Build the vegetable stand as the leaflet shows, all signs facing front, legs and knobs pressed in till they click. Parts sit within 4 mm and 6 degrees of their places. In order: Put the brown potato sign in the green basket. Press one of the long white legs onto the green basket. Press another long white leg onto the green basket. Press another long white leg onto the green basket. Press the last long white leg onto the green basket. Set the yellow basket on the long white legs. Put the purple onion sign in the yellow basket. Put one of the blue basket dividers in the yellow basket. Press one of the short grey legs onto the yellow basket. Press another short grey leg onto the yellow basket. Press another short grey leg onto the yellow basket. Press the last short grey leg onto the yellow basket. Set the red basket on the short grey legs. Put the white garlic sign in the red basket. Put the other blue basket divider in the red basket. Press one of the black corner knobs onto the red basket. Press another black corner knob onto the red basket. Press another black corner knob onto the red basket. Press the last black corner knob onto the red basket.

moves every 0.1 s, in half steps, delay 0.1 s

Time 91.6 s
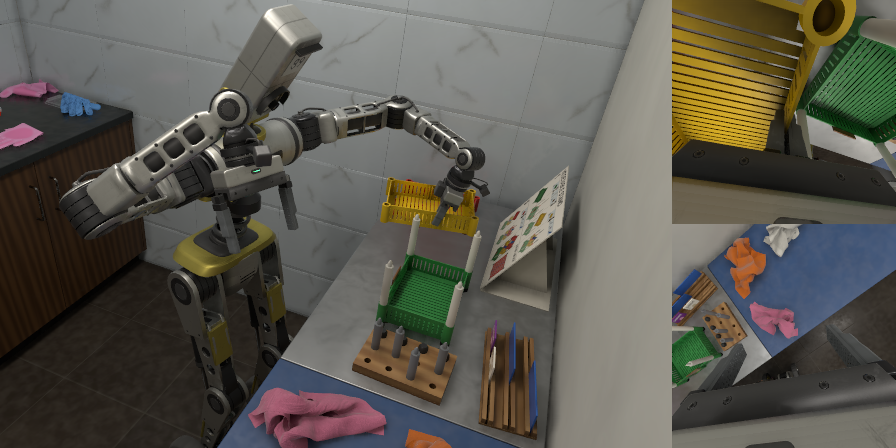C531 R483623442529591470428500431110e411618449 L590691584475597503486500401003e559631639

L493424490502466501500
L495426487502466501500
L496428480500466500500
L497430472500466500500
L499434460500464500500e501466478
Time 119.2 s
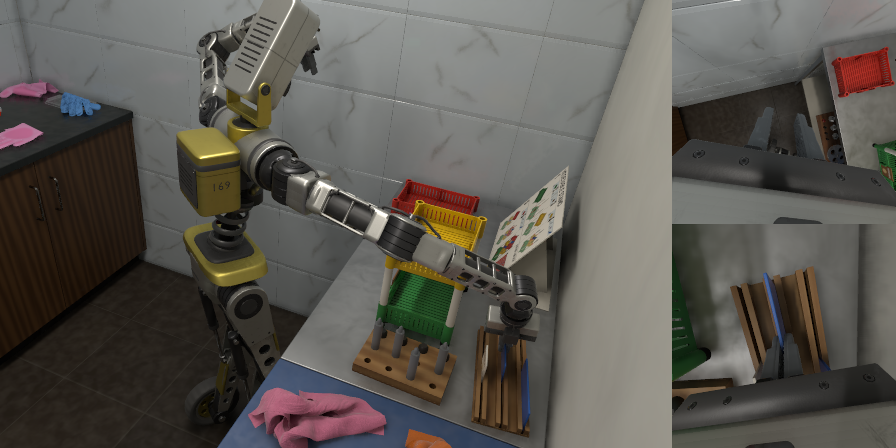C531 R622722492513596524596494473003e548644484 L492624695531591528567500426030e415612691

R487500505500500504500
R487500505500500504500
R489498504
R488498503501500503500
R488500503503500503500
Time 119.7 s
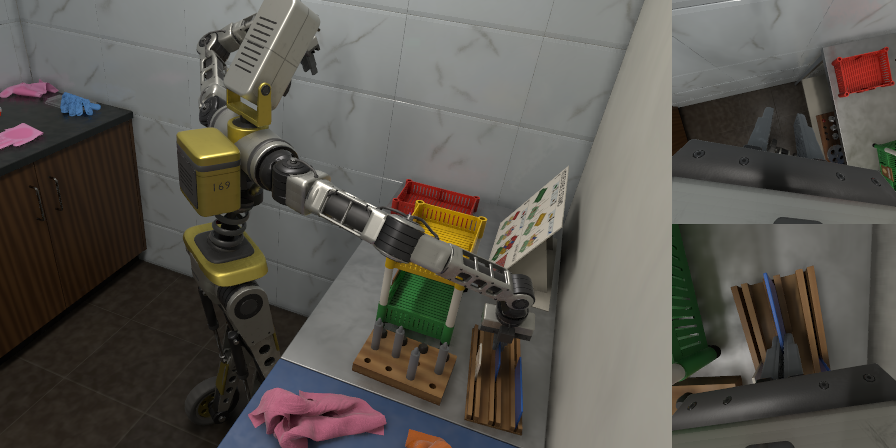C531 R619722493510596524596497473003e546643482 L492624695531591528567500426030e415612691

R488500503
R492500503501502503500
hold
hold
R500470500499502502500
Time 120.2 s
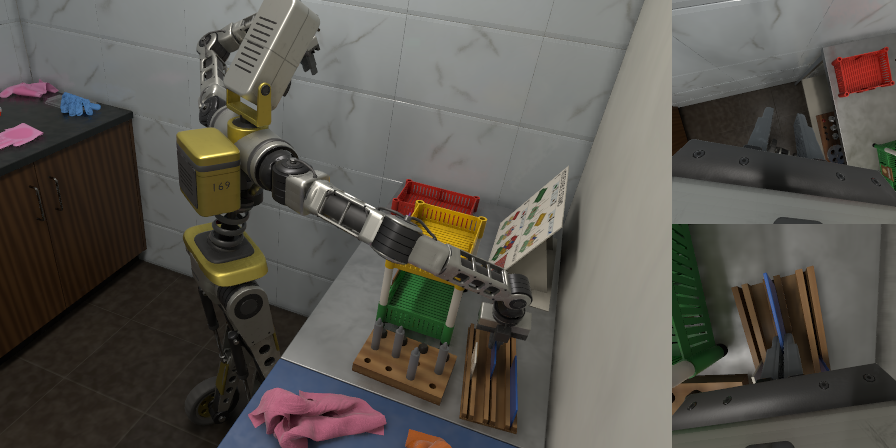C531 R617722493508596525596499473003e545643481 L492624695531591528567500426030e415612691

R499438502501506503500
R500418515500514500500
R499408530500520500500
R499404539500524500500
R498406543500526500500
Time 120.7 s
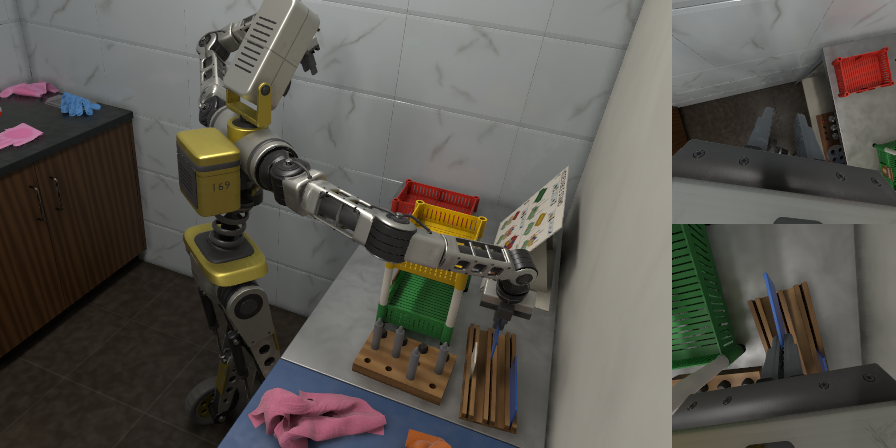C531 R617703498510596524592500461003e540639475 L492624695531591528567500426030e415612691

R499406546499524502500
R498406547499524502500e502480505
R497408549500524500500e507476508
R497410549500524500500e509470513
R495412553502526501500e516468518
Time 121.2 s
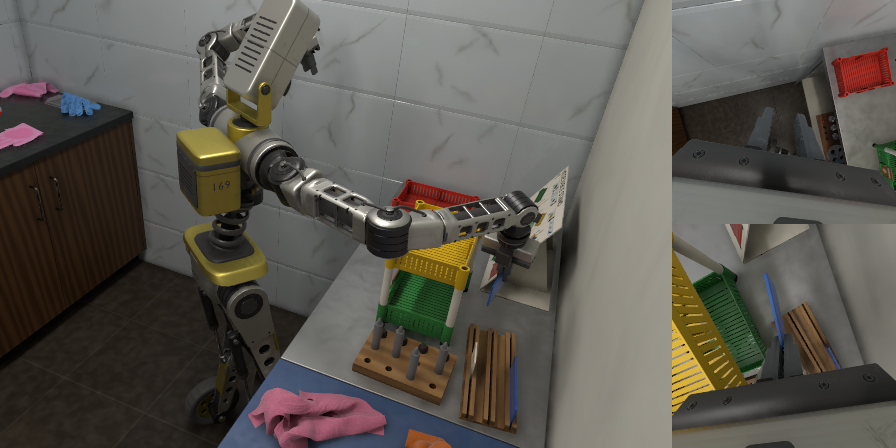C531 R616677511516597521581500441003e540633476 L492624695531591528567500426030e415612691

R492414560502526501500e517472521
R487424567500524500500e518470524
R484432574500524500500
R478442582500524500500
R472454589499524502500
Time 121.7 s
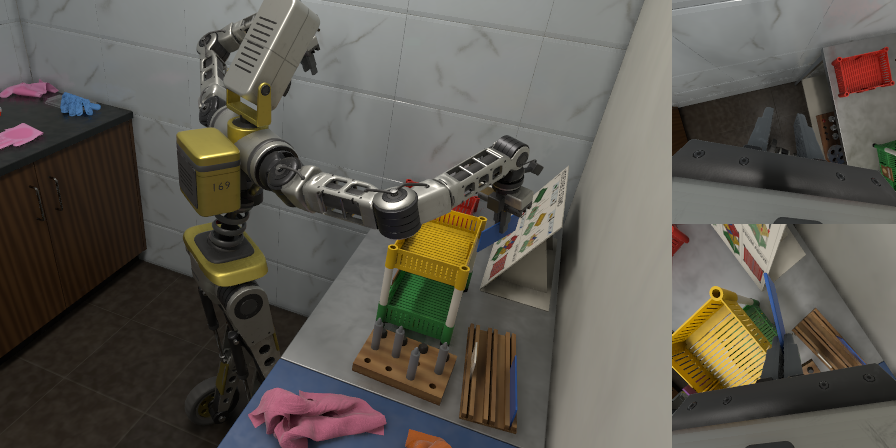C531 R613655529520597517564500423003e545624483 L492624695531591528567500426030e415612691

R469470591499526502500
R467482595502526501500
R465494596502524501500
R461504594500524500500e516468542
R459512593500526500500
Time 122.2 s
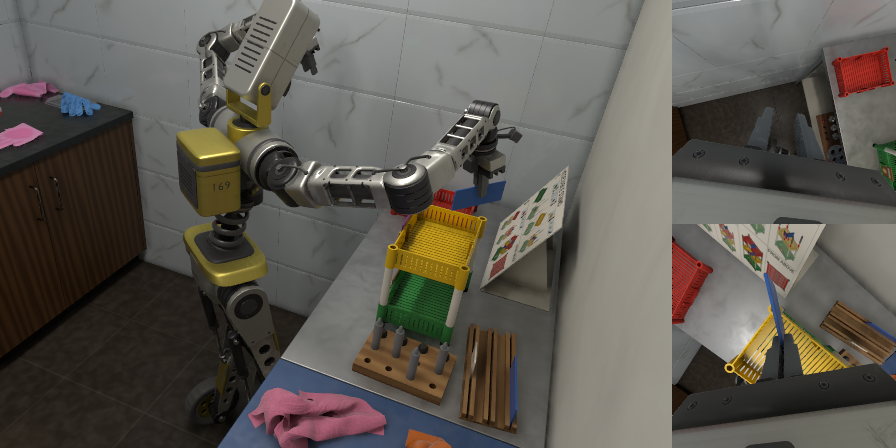C531 R604649552522597512546500411003e549618492 L492624695531591528567500426030e415612691

R459516593502524501500
R461516594502514501500
R460514596500506500500
R460512596e512476569
R460512596
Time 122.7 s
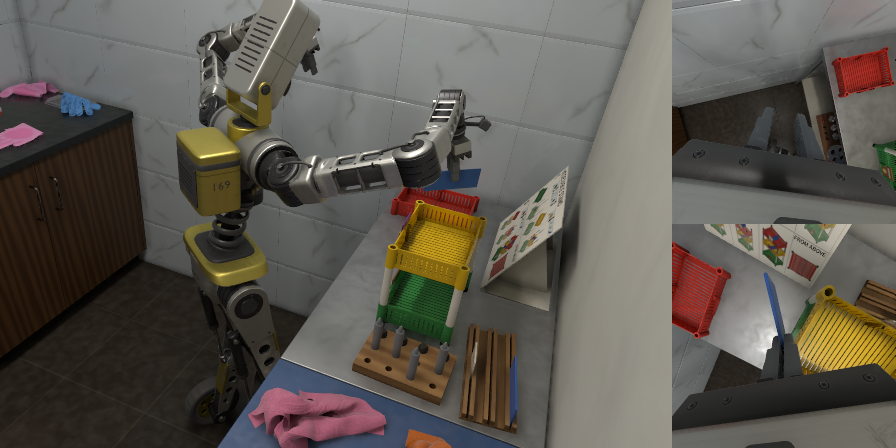C531 R592654581524597507531499405003e555610512 L492624695531591528567500426030e415612691

R462506597
R462504597
R464500598
R466494599
R466492597
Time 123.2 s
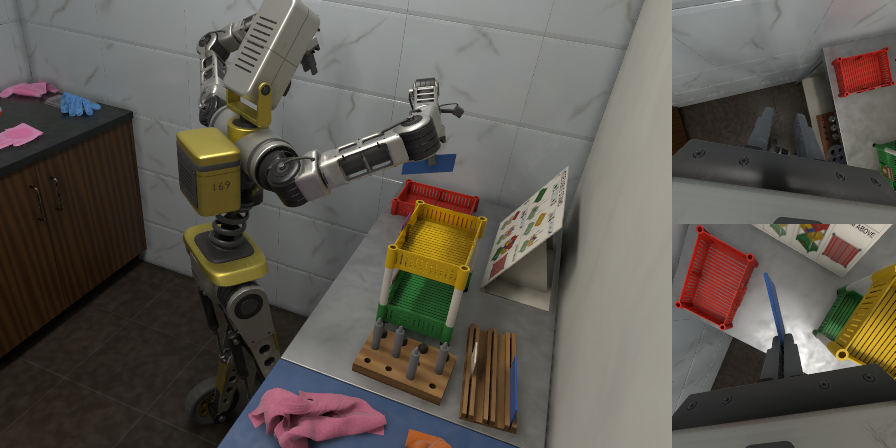C531 R582655605524597507531500405003e556606530 L492624695531591528567500426030e415612691

R467490595
R472490584e476492581
R477490569
R487492538
hold
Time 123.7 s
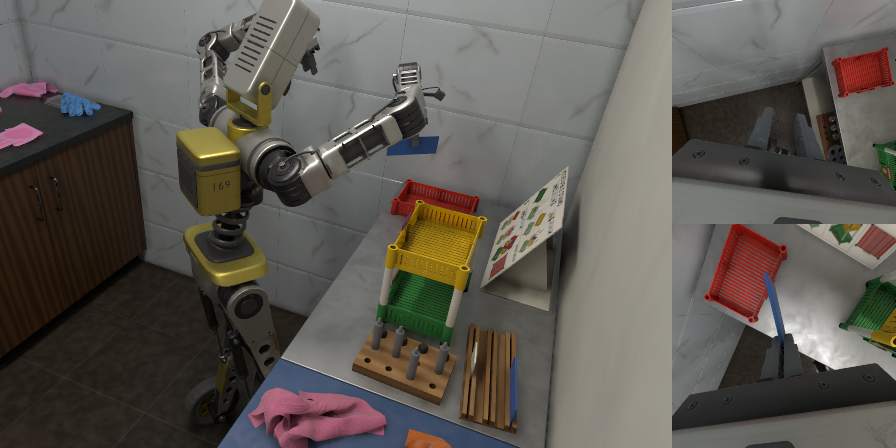C531 R573652630524597507531499405003e550605555 L492624695531591528567500426030e414611691

R503500499
hold
R500500500
B500500494
B500500483
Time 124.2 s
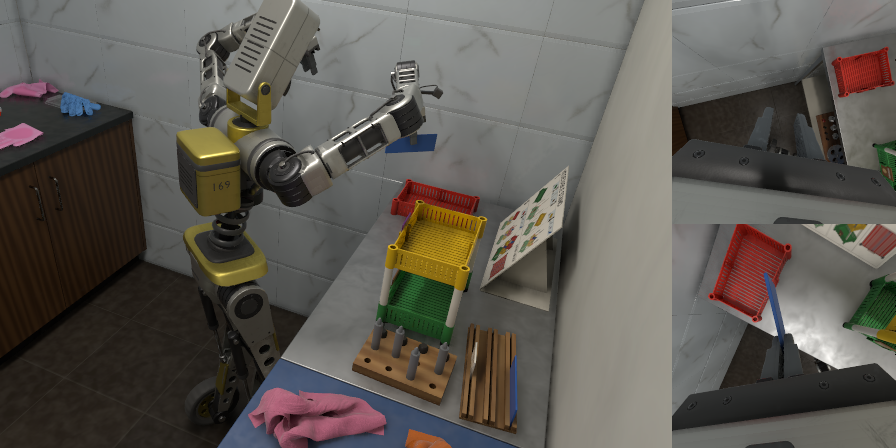C531 R573652631524597508531500405003e550605555 L493624695531591528567500426030e415612691

B500500470
R502500496 L503500499 B500500459
L503500499 B500500449
R501500498 B500500441
R501500498 L501500498 B500500434
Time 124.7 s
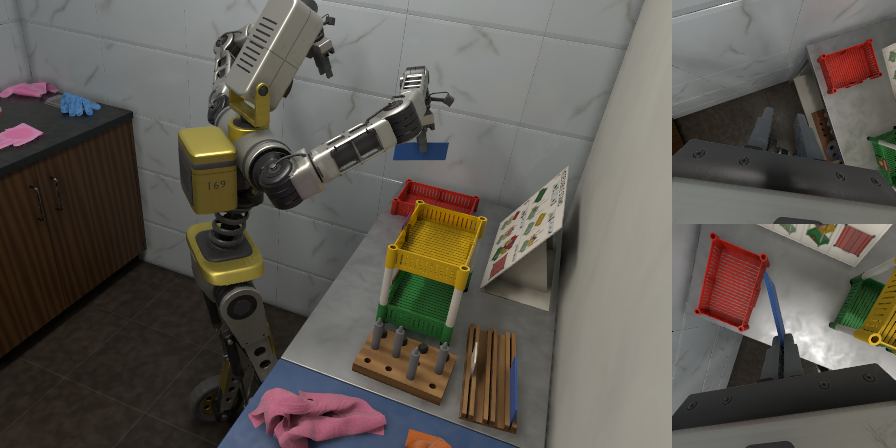C531 R581652611525597504516500401003e546605538 L511624687535591523555500417030e436611695

R501500498500502500500 L501500498 B500500429
B500500425
B500500424
B500500426
L500498500 B500500429
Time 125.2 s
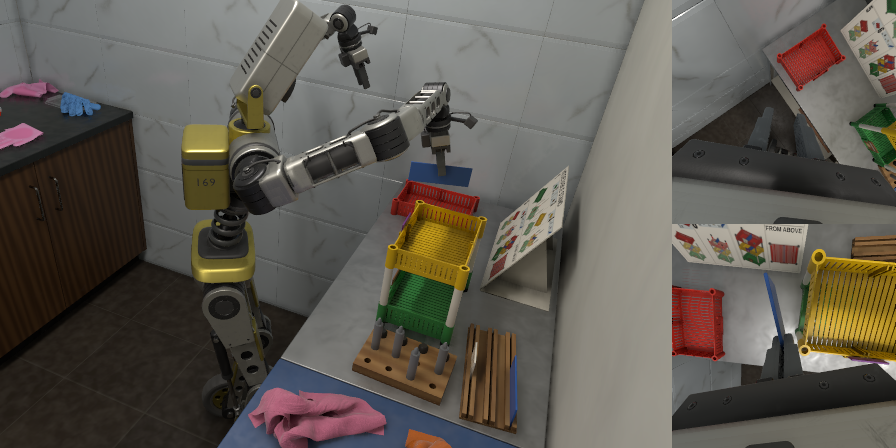C531 R587652573525597497487500401003e533605512 L541624665540591512530500405030e472611694

B500500434
B500500441
B500500449
B500500459
R499500502 L499500502 B500500470
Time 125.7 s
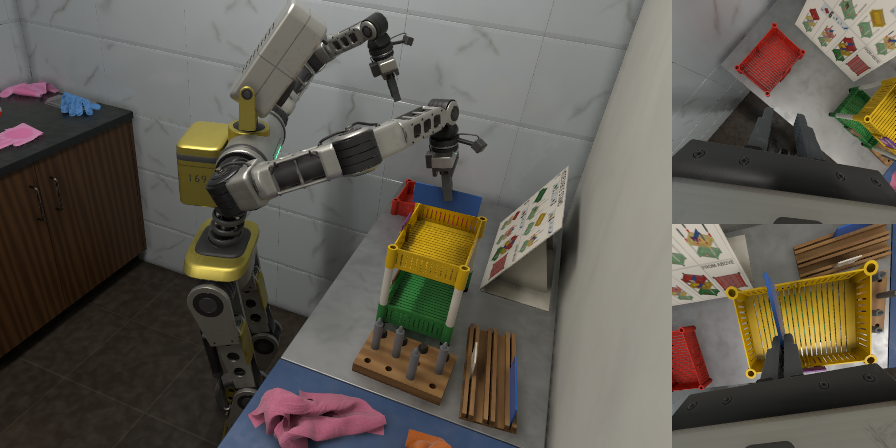C531 R584652541524597491465500406003e518605495 L561624642542591503507500400030e498611686

R501500503 L498500504 B500500482
R500500504 B500500493
R500500504500498500500
L499500502
hold
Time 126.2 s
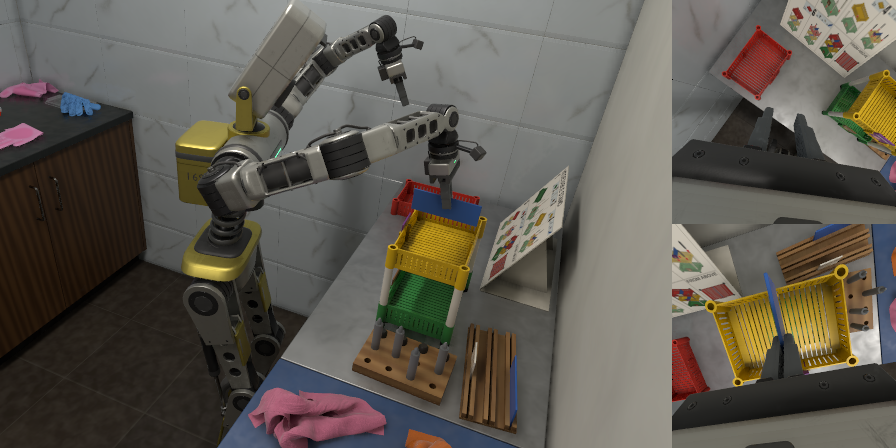C531 R583652536523597490461500408003e516605493 L563624637542591501503500400030e501611684

hold
R500500500
R504502506
R506506511500498500500
R504528511
R500548504
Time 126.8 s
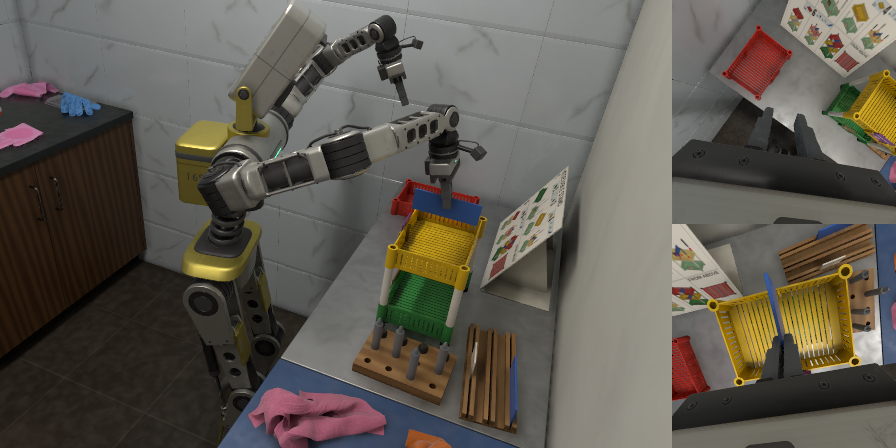C531 R583654537524597491462500407003e517606495 L563624637542591501503500400030e501611684

R500536500
R501512498
hold
hold
hold
R498504499
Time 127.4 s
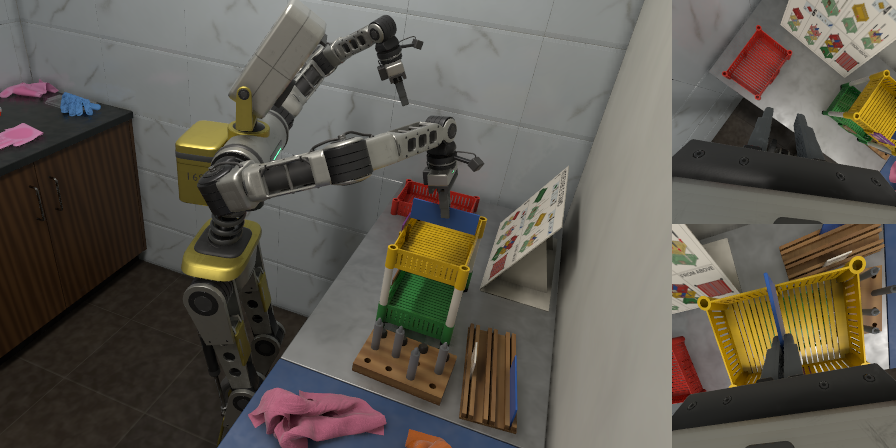C531 R583660537523597490462500407003e517608494 L563624637542591501503500400030e502611684

R498508499498500499500
R498510499
R499510502
R500510500
R500510500
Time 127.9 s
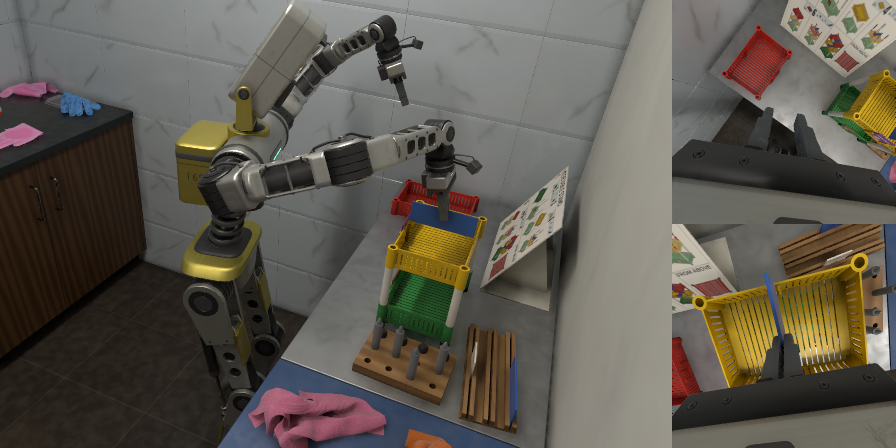C531 R583662537524597490462499407003e518609493 L563624637542591501503500400030e502611684

R500510500
R500512500
R498512499
R500510500
R501510498
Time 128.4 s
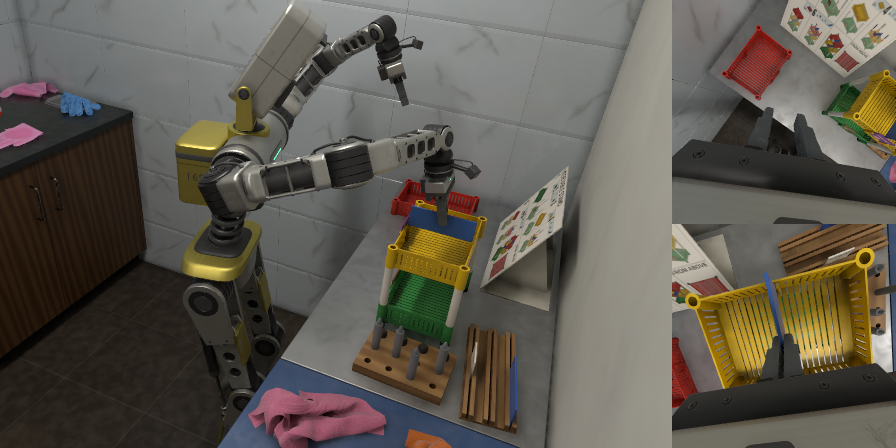C531 R583665537524597490462499407003e518610493 L563624637542591501503500400030e502611684

R500514500
R500500500500500500500
hold
R502498501
hold
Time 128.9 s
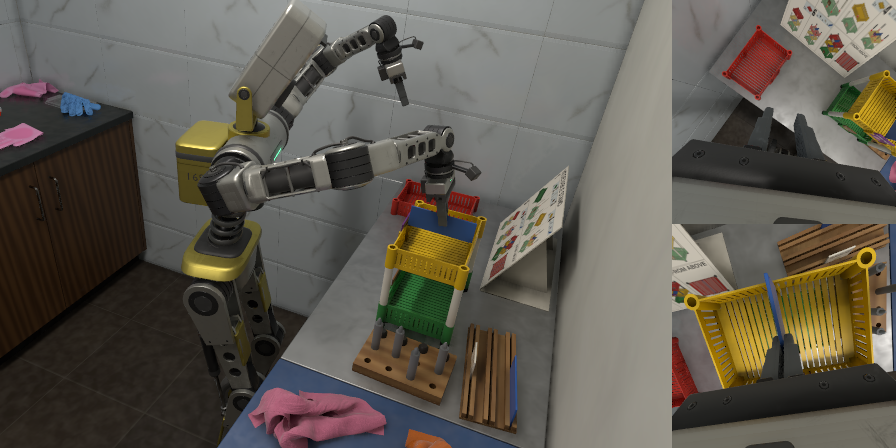C531 R583665537523597490462500407003e518610493 L563624637542591501503500400030e502612684

hold
hold
hold
R501500503
R501502503
hold
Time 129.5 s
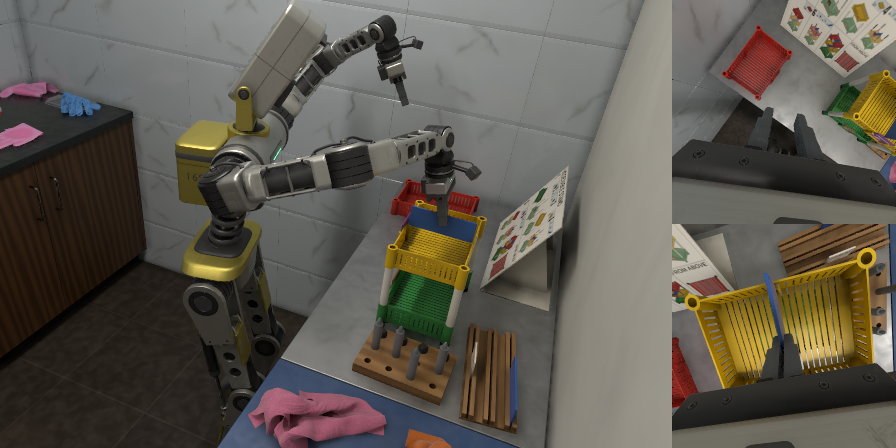C531 R583665537523597490462500407003e518610493 L563624637542591501503500400030e502611684

R499500502
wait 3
R502502501
R502506501
R500510500
R499512502
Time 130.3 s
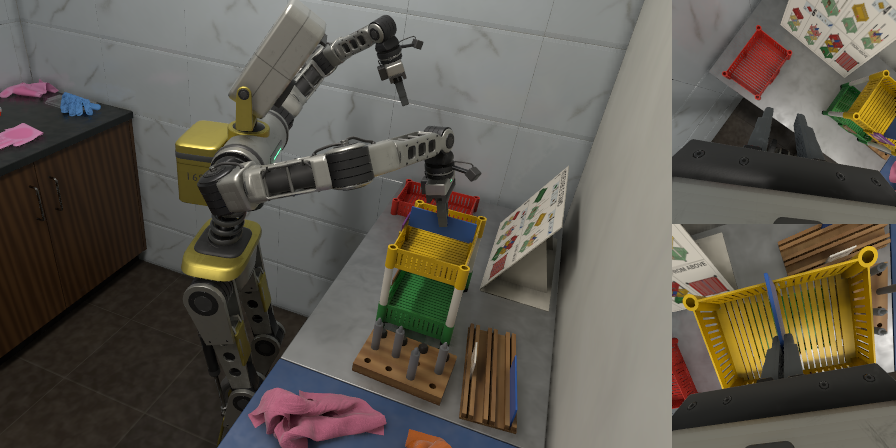C531 R583667538523597490462499407003e519611493 L563624637542591501503500400030e502611684

R500512500
R500512500
R500512500
R500512500
R500510500
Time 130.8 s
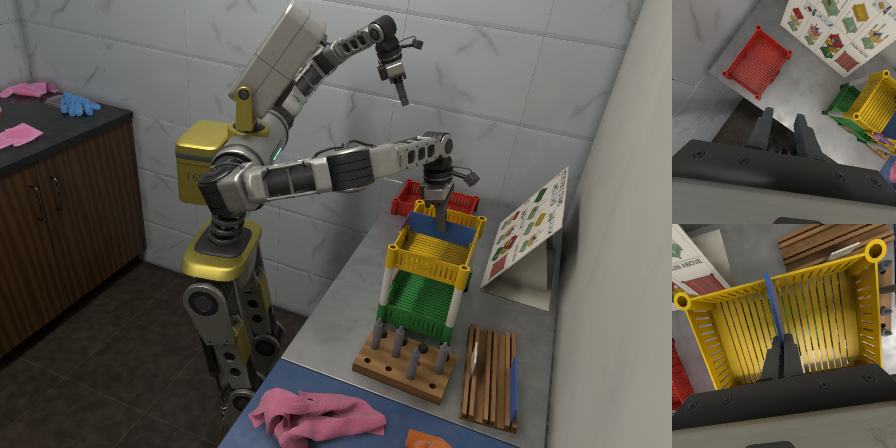C531 R583670538523597490462500407003e519612493 L563624637542591501503500400030e502611684

R500510500
R500512500
R500512500
R500510500
R500510500
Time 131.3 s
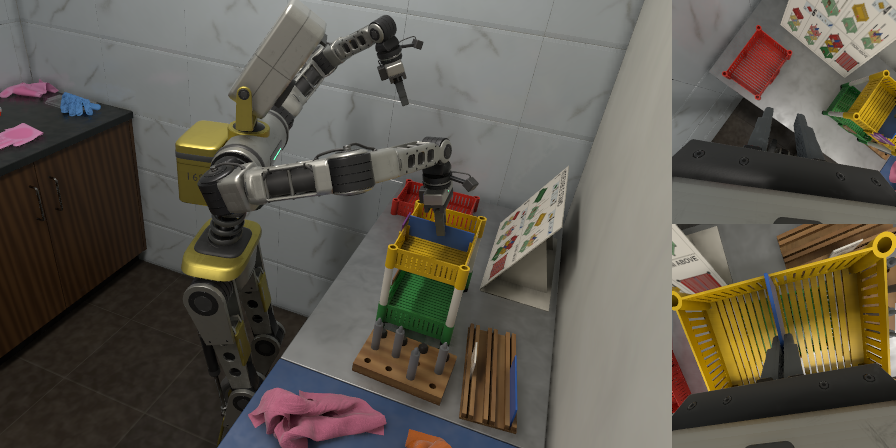C531 R583673537523597490462500407003e519613492 L563624637542591501503500400030e502611684

R500512500
R500512500
R500510500
R500510500
R500510500
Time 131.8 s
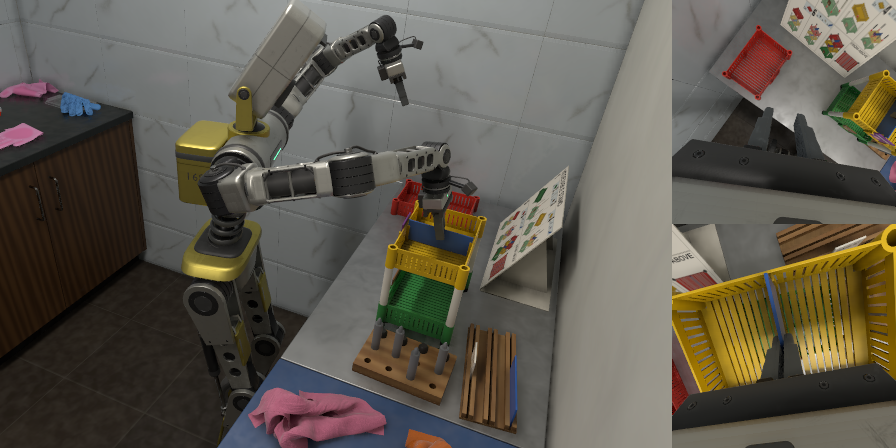C531 R583676537523597490462500407003e520615492 L563624637542591501503500400030e502611684

R500508500
hold
R500504500499498502500
hold
R500504500501500503523
hold
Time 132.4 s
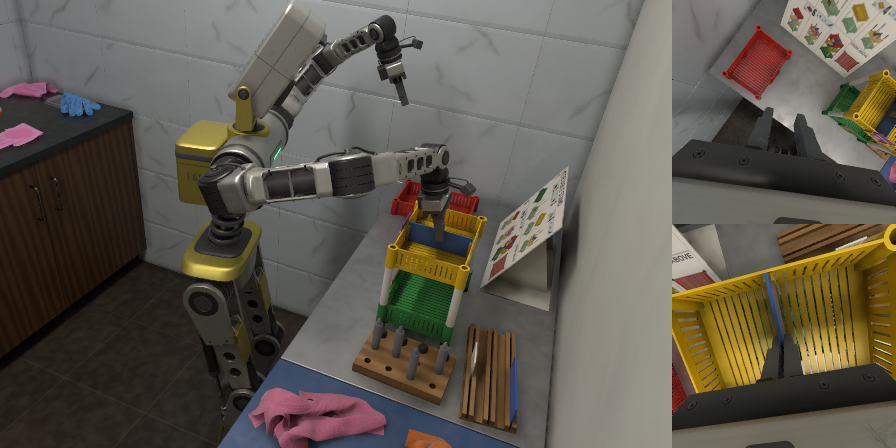C531 R583677537524596490462499407004e520615492 L563624637542591501503500400030e501612684

hold
hold
R499496502
R500472500
R499444497
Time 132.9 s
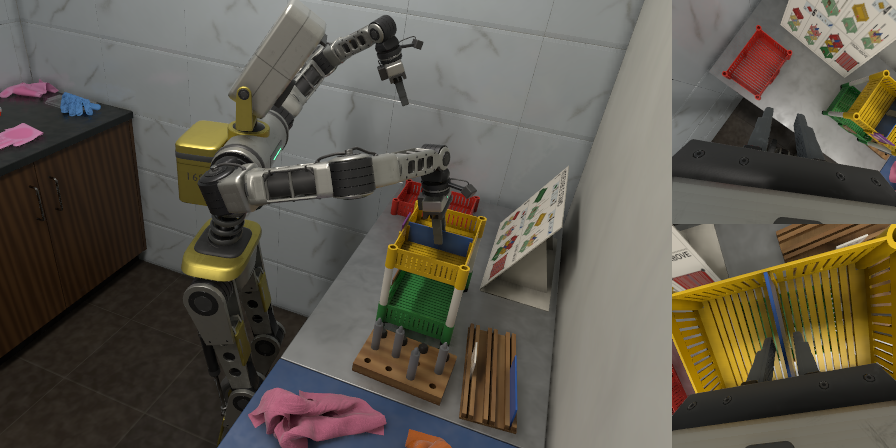C531 R583677538523597490462499407026e520614492 L563624637542591501503500400030e501612684

R485436480497508492500
R466444458493514486540
R449470435491518485500
R438496419491520485500
R437510412491520485500
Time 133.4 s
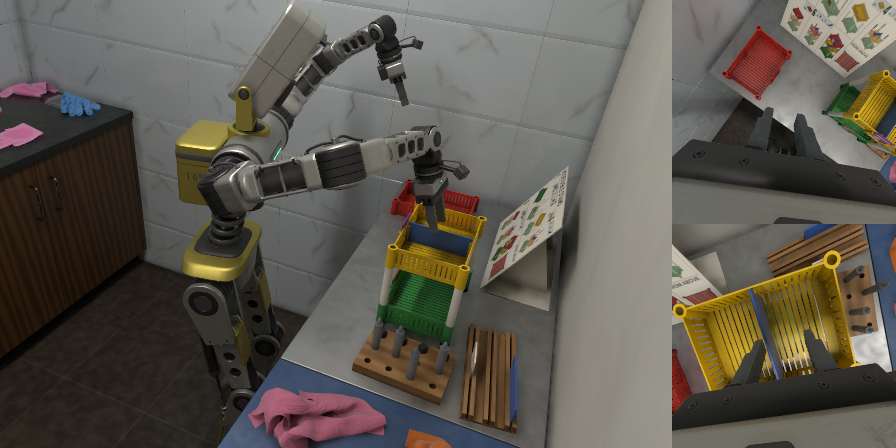C531 R575664527531593482452499412066e509605479 L563624637542591501503500400030e501612684

R436512409491520485500e440486430
R436512409489520486500e437490436
R435514411489520486500e439500441
R435520411489520486500e440510444
R436528413488520488500
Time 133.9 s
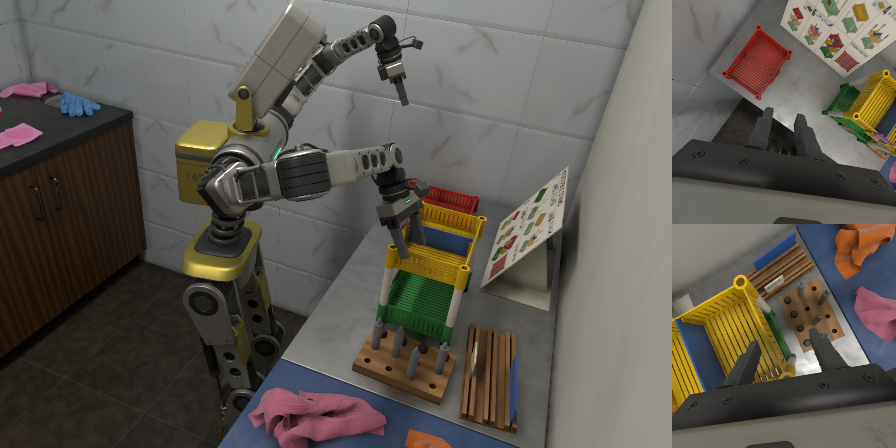C531 R557667502540586467437500423066e492604461 L563624637542591501503500400030e501611685

R444548430485520489500
R453568450485520489500e498546475
R472586480485520489500e541550501
R490596507487520490500
R500592515489516491500e578556536
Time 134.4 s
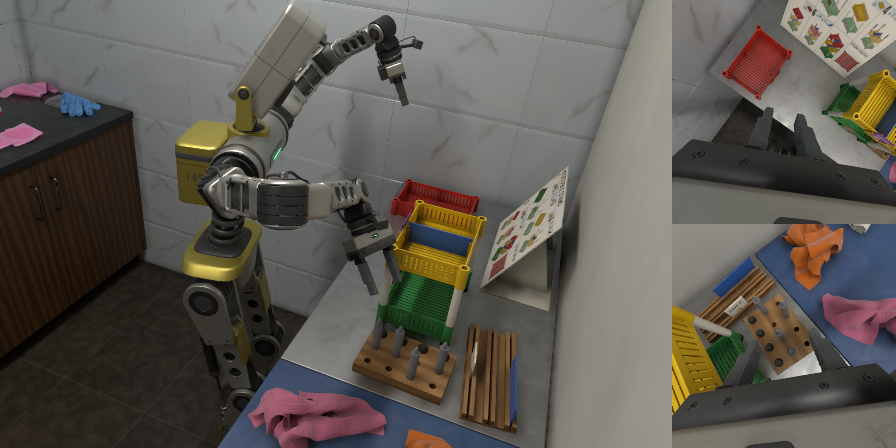C531 R545685488542575449423500436066e496615458 L563624637542591501503500400030e501611684

R500578509492510494500e555562523
R499546502495506496500
hold
R500500500
hold
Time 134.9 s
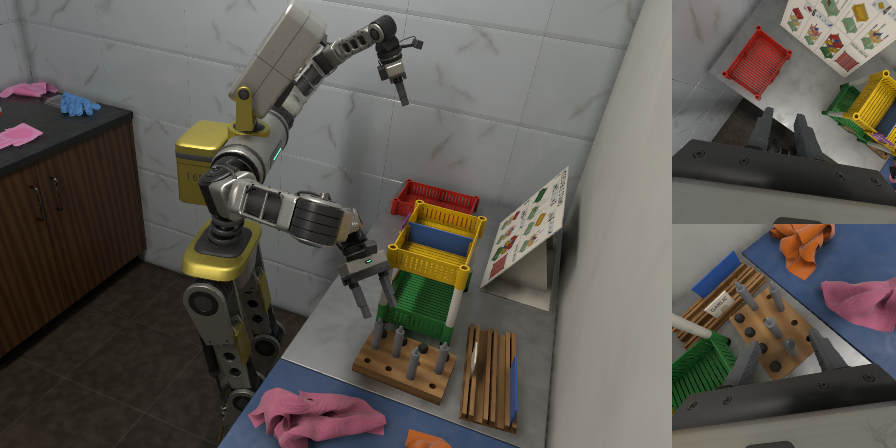C531 R545698490542570442419500442066e504624462 L563624637542591501503500400030e502611684

R501504498502500501474
R503526495
R503552488499500502500e508538497
R506562487e504554491
R506558487
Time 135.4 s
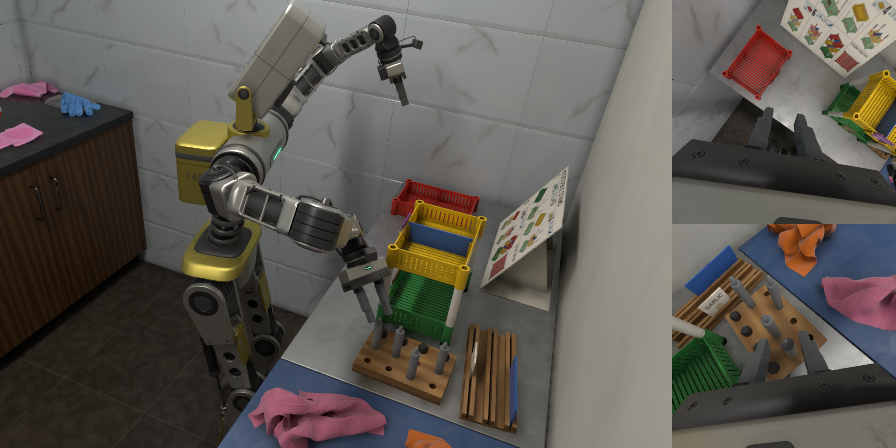C531 R546706488541571442419499442040e505631461 L563624637542591501503500400030e501611685

R502546490
R503532495500500500500
R501516498
hold
hold
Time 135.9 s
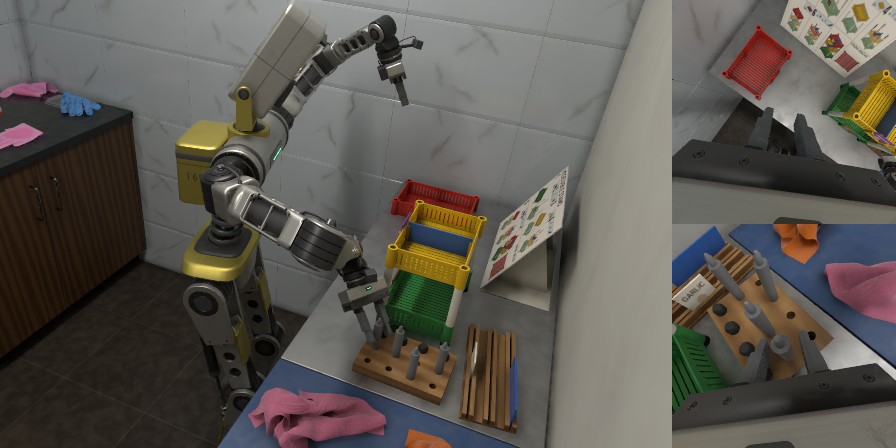C531 R547715486541571442419499442040e506636461 L563624637542591501503500400030e502611684

R500500500500500500460
hold
hold
hold
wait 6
R500470500
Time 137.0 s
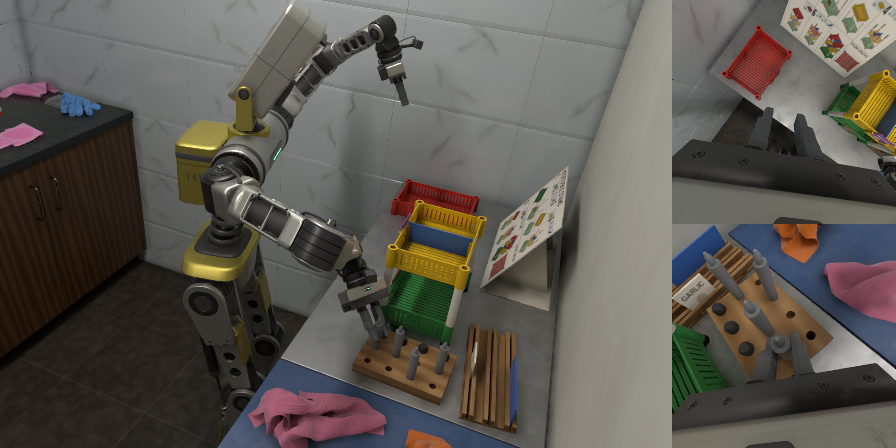C531 R547715486541571442419499442019e506636461 L563624637542591501503500400030e502611684

R499438502
R489418515e484454491
R479410528501502498500e492450503
R472408538e498450510
R469412543500498500500
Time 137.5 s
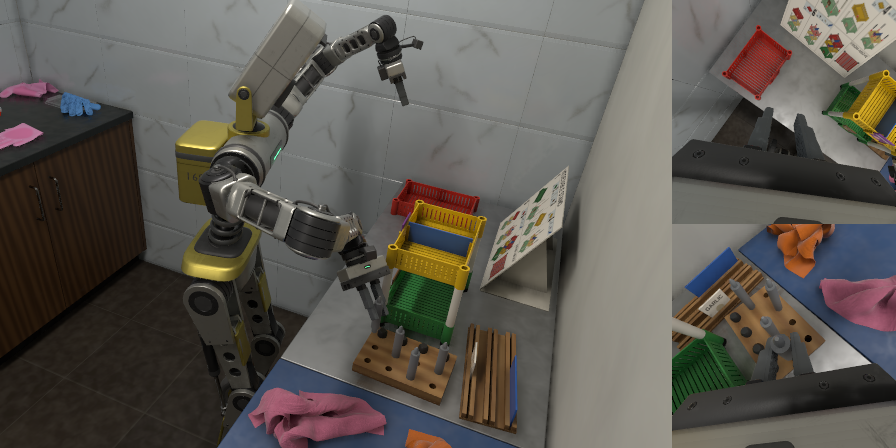C531 R543696490541571443418501442019e503625460 L563624637542591501503500400030e502611685

R477412551499490502500
R487412558499484502500e502436529
R499416565500476500500e498422539
R511420571500470500500e497434536
R523424574500468500500e500452533
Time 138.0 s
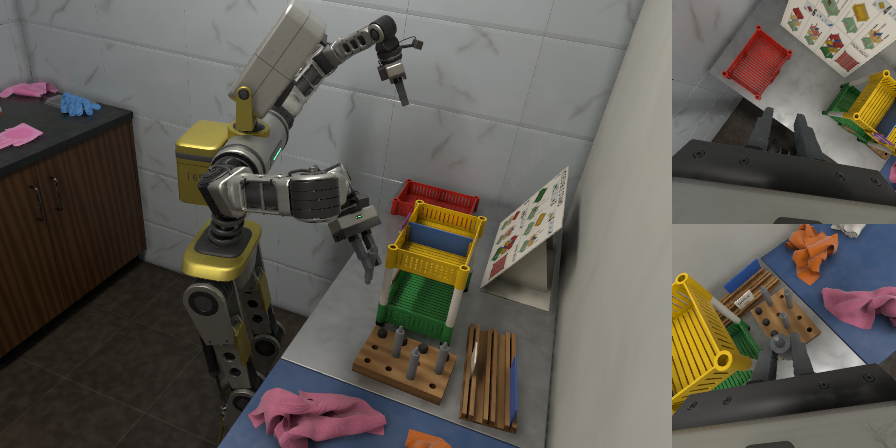C531 R539672506549571449428500430019e502608468 L563624637542591501503500400030e502611685

R534428575500468500500e503464532
R544436576500468500500e505472531
R556442574500468500500e510480531
R569450571500468500500e513488528
R579460567501466498500e518498528
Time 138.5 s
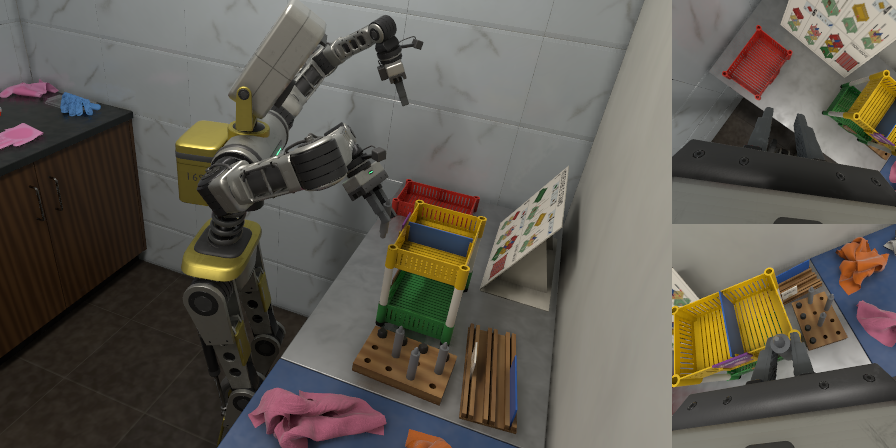C531 R551654527562571466452499412019e505600477 L563624637542591501503500400030e502612684

R589470561501466498500e526516521
R594478554500468500500
R596486549500468500500
R600492546501468498500
R602496541501466498500
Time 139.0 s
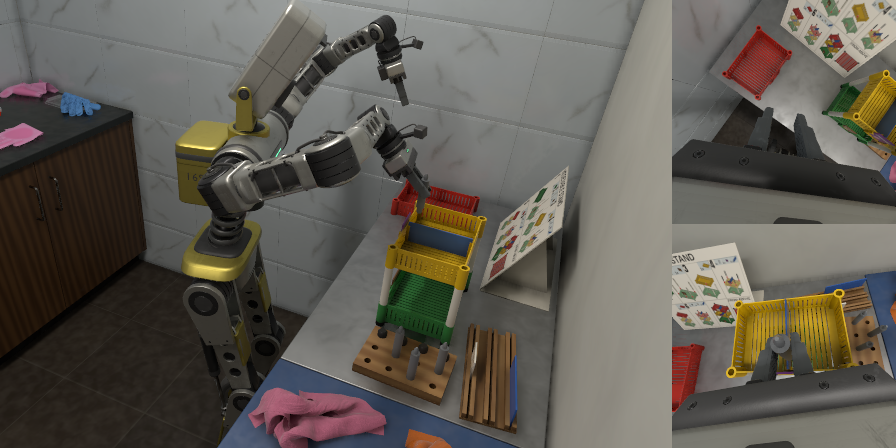C531 R576647543569572487482499402019e512605484 L563624637542591501503500400030e502612684

R603500539501466498500
R603504539501468498500
R601506538501470498500
R602508536501478498500
R598514532501490498500
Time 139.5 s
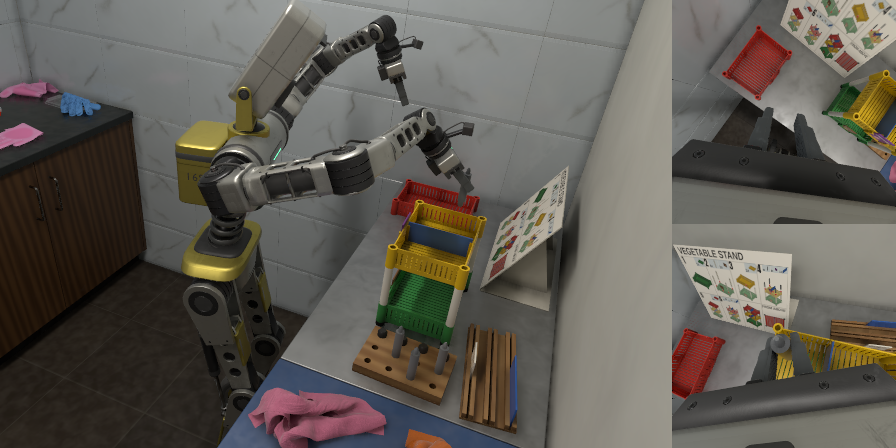C531 R604647555570571508511500401019e521615497 L563624637542591501503500400030e502612684

R567534522
R535548510
R515536500500500500500
hold
hold
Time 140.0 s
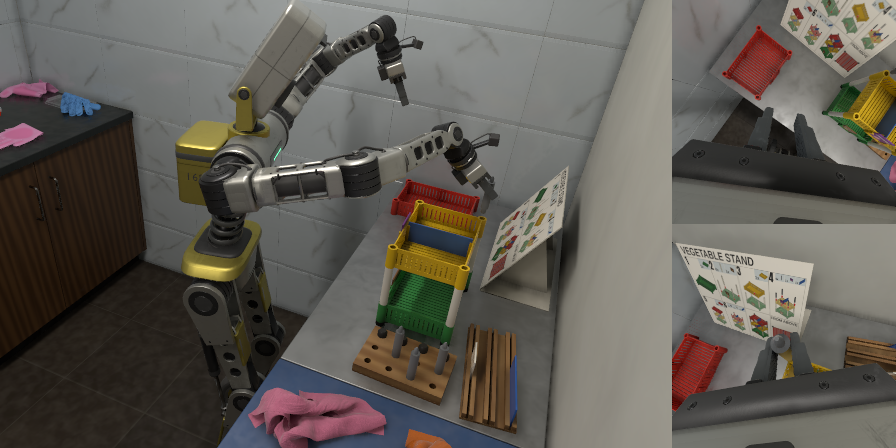C531 R617654559569571510514500401019e525621506 L563624637542591501503500400030e502612684

hold
R500504500
R500508500
R500512500
R500512500
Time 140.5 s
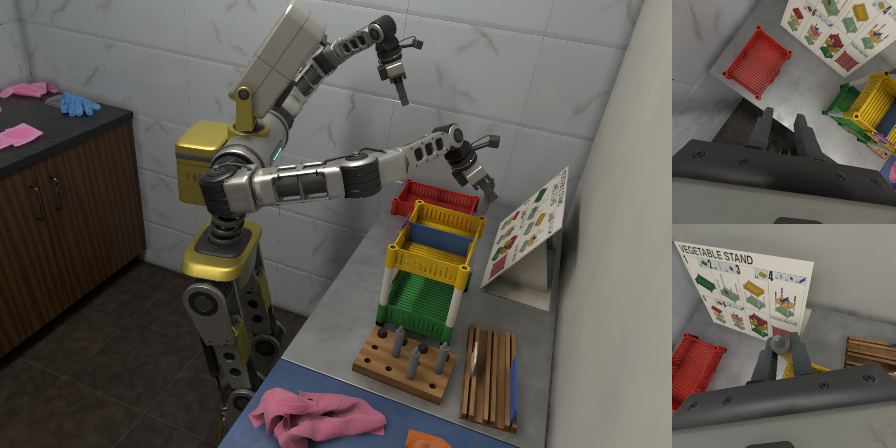C531 R617655559569571510514500401019e525622505 L563624637542591501503500400030e502612684

R500512500
R500510500
R500510500
R500512500
R500512500
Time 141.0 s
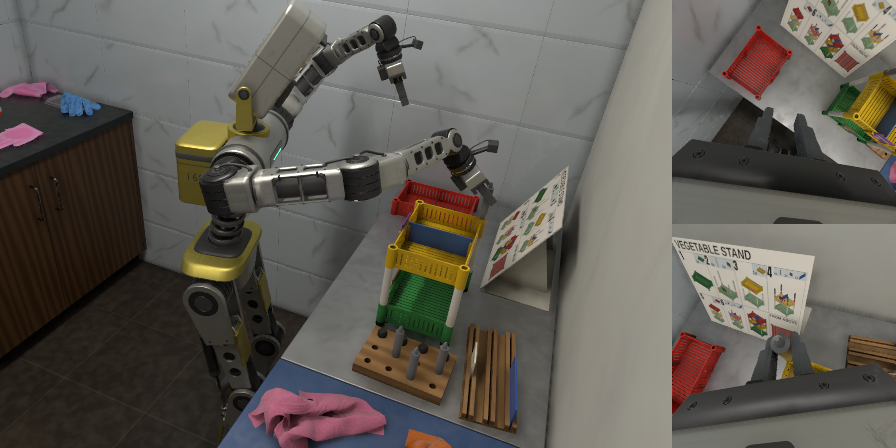C531 R617659559569571510514500401019e525623505 L563624637542591501503500400030e502612684

R500512500
R500510500
R500512500
R500512500
R500512500
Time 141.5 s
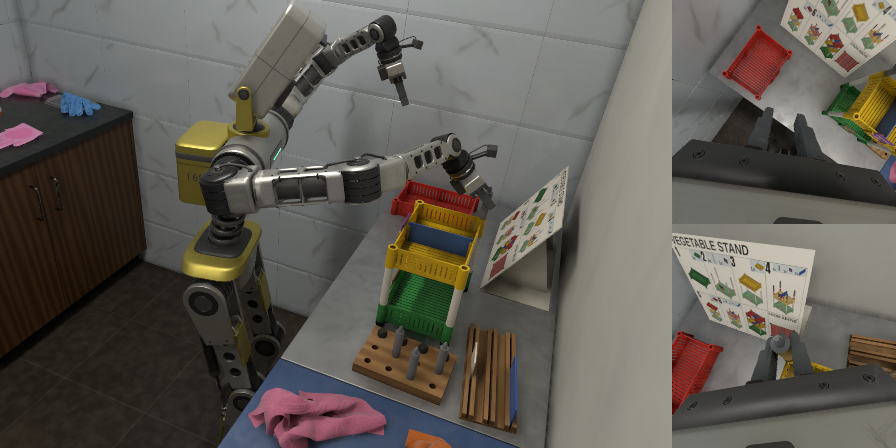C531 R617662559569571510514500401019e526624505 L563624637542591501503500400030e502612684

R500514500500500500500
R500520500
R500524500
R500530500
R502534501
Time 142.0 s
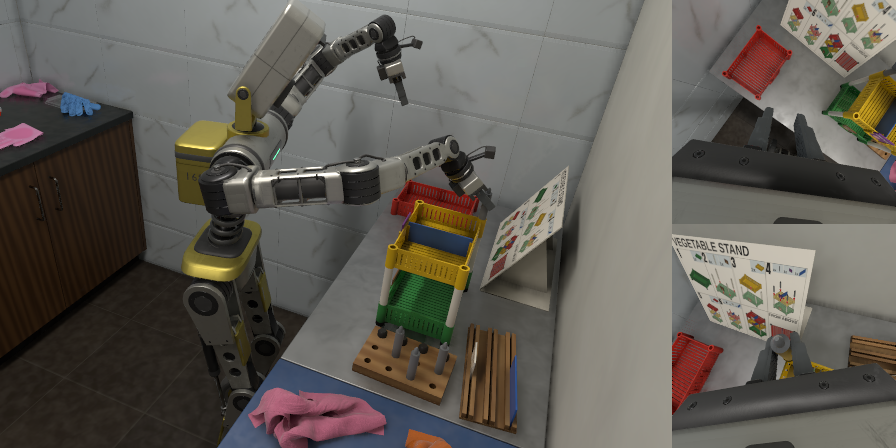C531 R617662559571570510514500401019e526625504 L563624637542591501503500400030e502612684

R500538500
R503502499499500502500
R502502501
hold
hold
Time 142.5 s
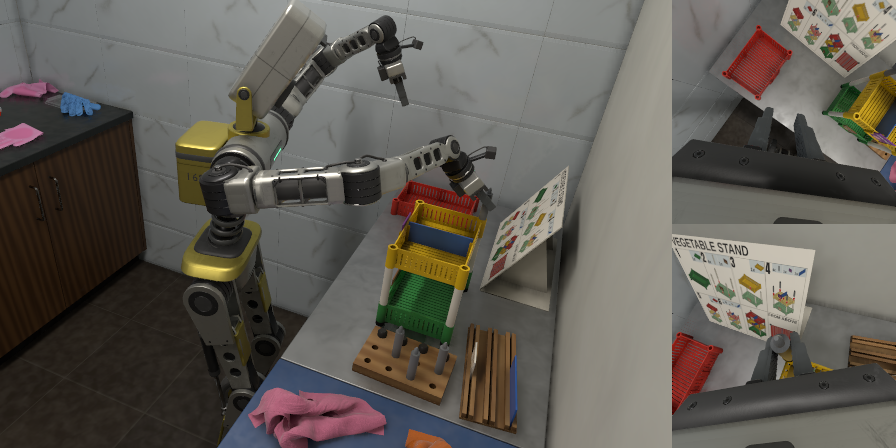C531 R617662559571570510514500401019e526625504 L564624637542591501503500400030e502612684

R500502500
hold
hold
hold
hold
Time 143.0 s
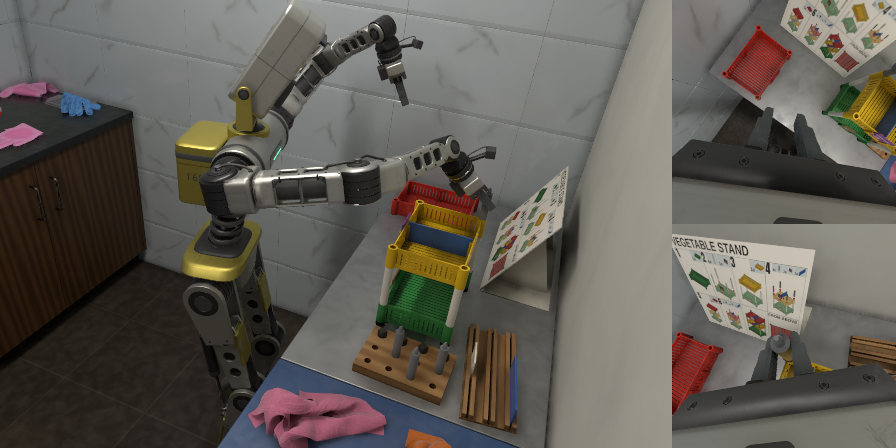C531 R617662559571570510514500401019e526625504 L563624637542591501503500400030e502612684

hold
R500504500499500502521
hold
R500502500
hold
R498492499
R500468500
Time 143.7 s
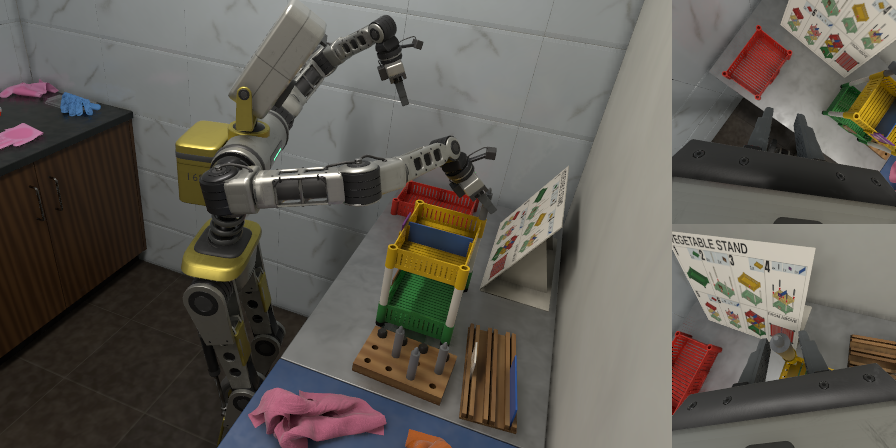C531 R617662559570571510514500401040e526625504 L563624637542591501503500400030e502612684

R496442498
R479428488
R457426474502500501526
R436440457
R421460446
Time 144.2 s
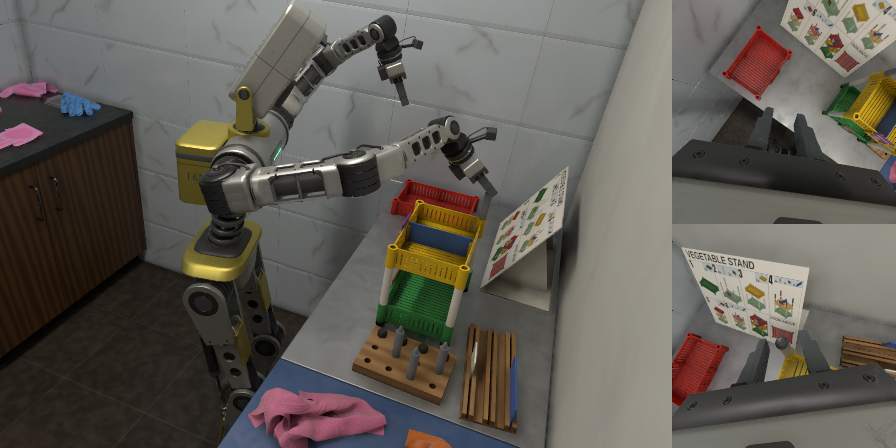C531 R610646555570571510514500401066e521615495 L563624637542591501503500400030e502612684

R421480433
R428498423
R434514414499502502500
R440522411498506504500e445506418
R444530406498510508500e444510426
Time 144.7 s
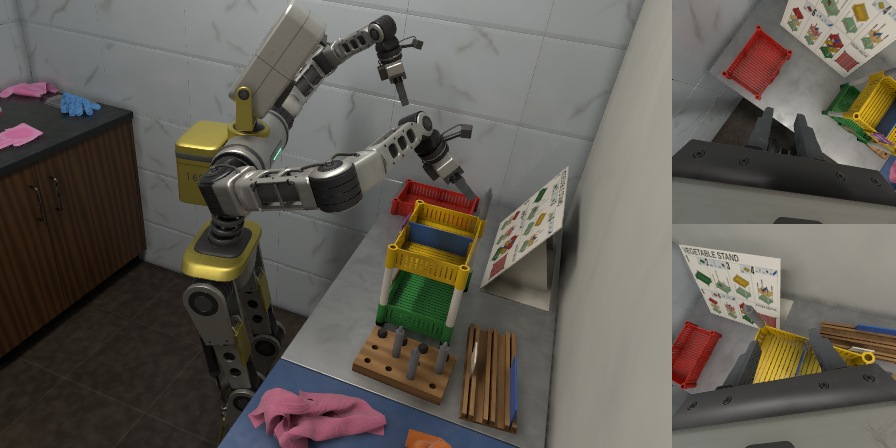C531 R590643535570571509513500401066e508614470 L563624637542591501503500400030e502612684

R447538405499514511500e446514436
R450546409499518511500
R450550413499518511500
R449558419499518511500
R449566424499518511500
